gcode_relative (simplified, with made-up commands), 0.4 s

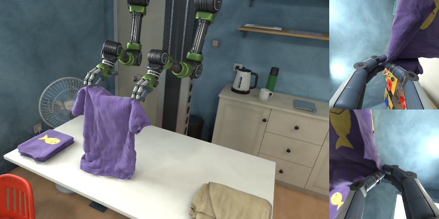R 676 -125 408, 94 1 -33, 33 0 94, 0, tips 0 -6 146, 12 4 146, -12 5 147. L 679 132 405, 94 0 -33, -33 0 -94, 0, tips 0 6 145, 12 -2 147, -12 -4 147. Base. Camera 1487 611 798, -83 -36 -42, -42 90 7

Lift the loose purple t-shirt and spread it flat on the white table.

T1 G91 G1 X-48.6 Y-2.3 Z-47.6 A0.3 B0.8 C0.0 S0.0
T2 G91 G1 X-46.2 Y-1.9 Z-49.0 A-0.2 B0.6 C0.0 S0.0
